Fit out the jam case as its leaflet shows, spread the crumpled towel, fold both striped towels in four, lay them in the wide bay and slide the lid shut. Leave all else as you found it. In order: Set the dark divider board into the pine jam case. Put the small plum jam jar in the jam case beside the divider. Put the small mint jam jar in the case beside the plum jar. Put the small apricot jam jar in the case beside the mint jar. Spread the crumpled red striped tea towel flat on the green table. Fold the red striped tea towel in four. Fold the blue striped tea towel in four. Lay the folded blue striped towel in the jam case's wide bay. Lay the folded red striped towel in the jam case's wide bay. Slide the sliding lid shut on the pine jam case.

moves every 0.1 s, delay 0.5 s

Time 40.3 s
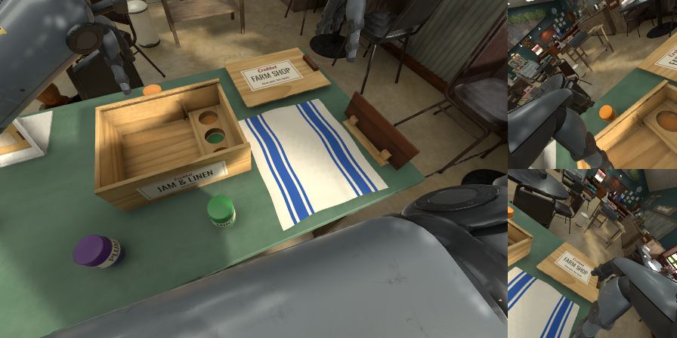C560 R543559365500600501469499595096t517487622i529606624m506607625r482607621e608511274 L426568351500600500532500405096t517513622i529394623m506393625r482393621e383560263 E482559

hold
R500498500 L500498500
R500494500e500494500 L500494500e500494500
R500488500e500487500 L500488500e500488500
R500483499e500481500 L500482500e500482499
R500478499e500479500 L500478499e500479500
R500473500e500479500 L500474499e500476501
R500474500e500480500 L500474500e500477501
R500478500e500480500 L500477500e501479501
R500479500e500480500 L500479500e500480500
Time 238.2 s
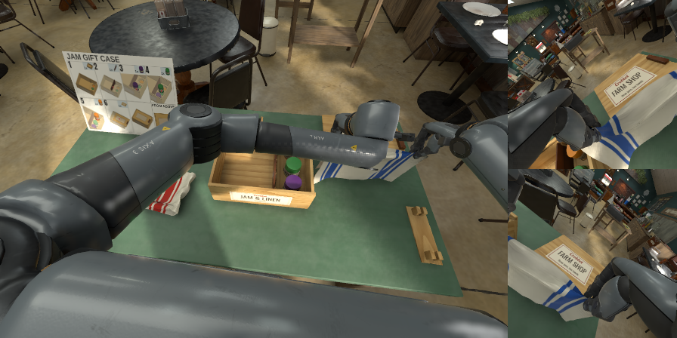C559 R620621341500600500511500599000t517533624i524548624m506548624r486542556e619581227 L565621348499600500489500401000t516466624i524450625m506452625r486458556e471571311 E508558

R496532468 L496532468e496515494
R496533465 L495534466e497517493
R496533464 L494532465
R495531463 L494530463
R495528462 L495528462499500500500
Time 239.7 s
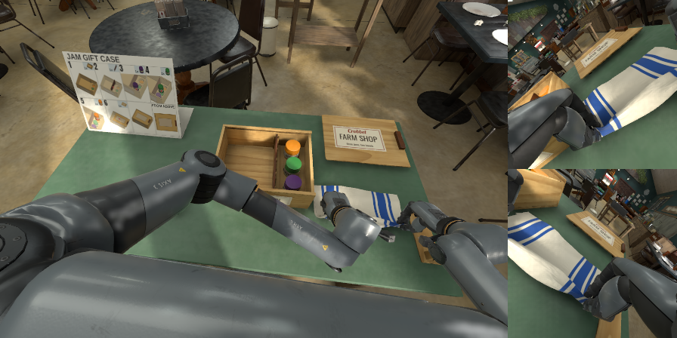C559 R615657295500600500511500599000t517533624i524548624m506548624r486542556e604583187 L559657302499600500489500401000t516466624i524450625m506452625r486458556e470591300 E508558

L499499500
Rt504531486i499486493m500489492r500500501 Lt505468486i499516493m500512492r500500501
Rt502514495i500504500m500504498r500499504 L500500500t503486494i500500499m500497497r500501505
R500500500t500493500i502519501m500519501r500499505 Lt501507499i502482501m500482500r500502508
Rt500484500i502523501m500522501r500497507 Lt501516500i502477501m500478501r500500507
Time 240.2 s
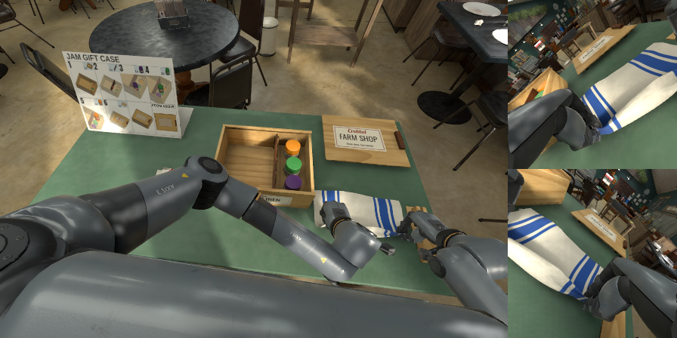C559 R614659291500600500511500599000t517533624i524548624m506548624r486542556e601582182 L559659298499600500489499401000t516466624i524450625m506452625r486458556e471593298 E508558

Rt499479501i502520500m500521501r500498507 Lt501521500i502478499m500479500r500500506
Rt500487500i501513499m500513500r500499505 Lt500513501i501487499m500486500r500501504
Rt500496500i501505499 Lm500493500
Rm500502500 Lr500501501
Lt500499500
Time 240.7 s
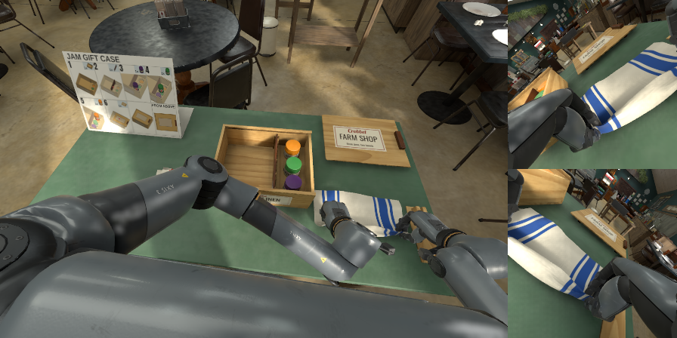C559 R614659291500600500511500599007t517534622i524558625m506558624r487541560e601582183 L559659298499600500489499401007t517465622i524442625m506442624r487459562e470593298 E508558

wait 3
R500486500 L500485500
R500473502500499500500 L499469500
R500468512500492500500 L493456500500503500500e491488514
R500470523500483500500 L486452499500507500500e483484519
R501475534500476500500 L477459499500517500500e469481524
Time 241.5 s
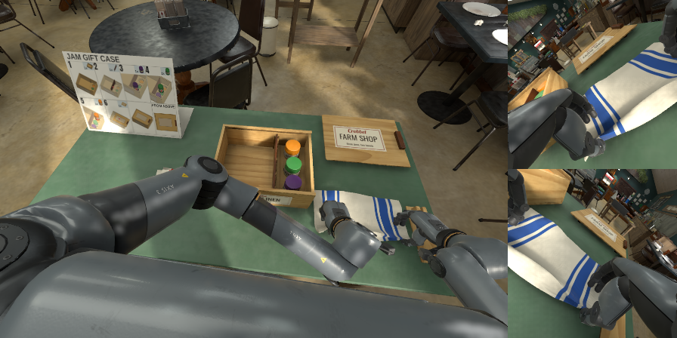C559 R614659291500600500511500599040t517518623i526575624m506575624r487540566e601582183 L559659298499600500489499401041t517482624i526425625m506424625r487460567e470593298 E508558

R501481540500472501500e539457553 L469469500500527501500e455477527
R501483543500471500500e530469557 L463475500499531501500e445473526
R501482543500471500500e519491552 L459476499499532500500e439468521
R501481542500470501500 L457476497499533500500
R499482539501471501500 L460477497499531501500
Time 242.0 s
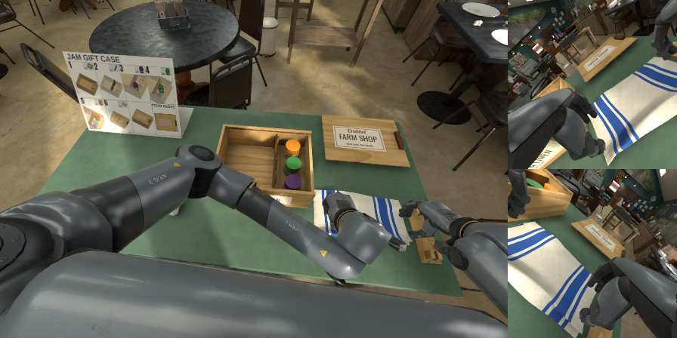C559 R614647296500600500498500600040t517518623i526575624m506575624r487540566e610572187 L556643298500600500484500401041t517482624i526424625m506424625r487460567e466589304 E508558

R499487529501479501500 L471483498499523501500
R499493518500487500500 L482490499499514500500
R500495512500491500500 L488494499499510500500
R500495511501492500500 L490493497499509500500e481500493
R500495511501493500500 L492492496499509500500e477536479
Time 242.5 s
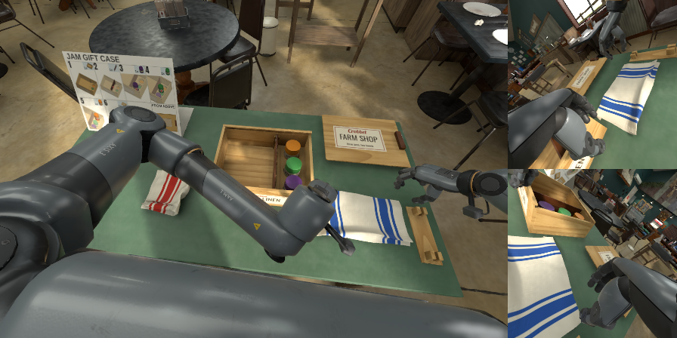C559 R616638317500600499448501585040t517518623i526575624m506575624r487540566e624562214 L537627297500600500435500424041t517482624i526424625m506424625r487460567e437574315 E508558

R500496510500493500500 L492493498500509500500e478571459
R500496508500494500500 L492494499501508499500e489589441
R500497507500495500500 L491496501501505500500e501584433
R500497506500496500500 L492497501500504501500e512565437
R500497505500497500500 L494497501500503501500e513541452
